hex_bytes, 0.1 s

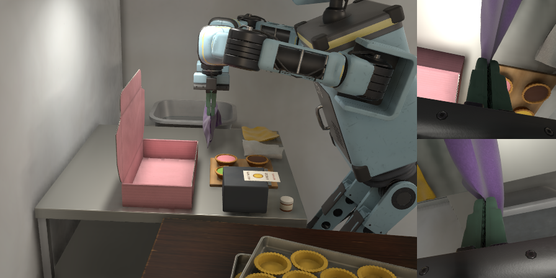R 26 442 1640, 0 100 8, -100 0 3, 2. L 20 442 1440, 0 100 -8, 100 0 -3, 2. Base. Camera 580, 1 35 94, 100 -3 0

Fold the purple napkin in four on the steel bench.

7FD7FD7ED800800800FFF8017FF7E97FF7F37FFFFF800800800
